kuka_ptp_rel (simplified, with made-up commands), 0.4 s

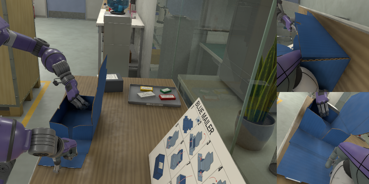R joints 89 62 -75 81 120 -55 -73, 521 -273 7, 4 10 -99, 30 95 11, 30, tips 16 16 107, 16 78 107, 6 43 74, -10 40 66. L joints 75 56 -68 117 42 -36 -38, 529 119 25, 70 8 -71, -4 100 7, 6, tips 13 -36 123, 21 -57 124, 5 -57 124, -13 -57 121. Torso joints 384. Base. Camera 715 -982 636, 6 90 -42, 100 -3 8

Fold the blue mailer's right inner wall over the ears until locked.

R: PTP_REL {A1 -0.43, A2 -1.28, A3 -0.29, A4 0.67, A5 -1.33, A6 1.53, A7 1.56}
R: GRIP(29.0)
L: PTP_REL {A1 0.05, A2 -0.05, A3 -0.03, A4 -0.09, A5 0.07, A6 0.02, A7 -0.06}
L: GRIP(0.0)
